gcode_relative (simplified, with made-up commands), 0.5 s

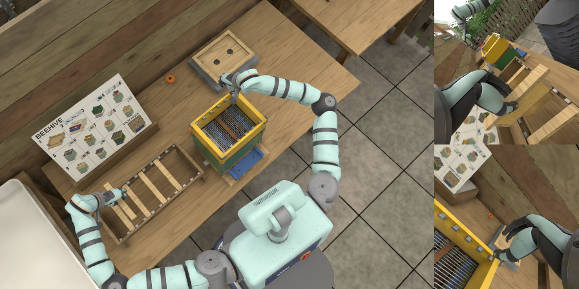R 617 -202 360, 1 1 -100, 99 13 1, 34, tips 12 16 105, 18 62 105, 3 63 105. L 485 380 307, 1 -2 -100, -12 99 -2, 17, tips 13 -23 104, 17 -52 105, 4 -52 105. Base. Camera 33 233 1740, 28 -18 -94, -57 -82 -1

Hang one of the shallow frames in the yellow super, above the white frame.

T2 G91 G1 X6.4 Y-112.5 Z32.0 A0.0 B0.0 C0.0 S2.2
